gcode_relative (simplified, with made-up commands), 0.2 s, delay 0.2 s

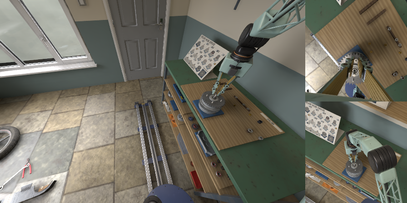R 680 415 150, 0 -1 -100, 37 -93 0, 17. Camera 25 272 647, 38 52 -77, 81 -59 0

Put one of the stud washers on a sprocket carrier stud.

G91 G1 X0.0 Y0.0 Z0.0 A0.0 B0.0 C0.0 S14.1
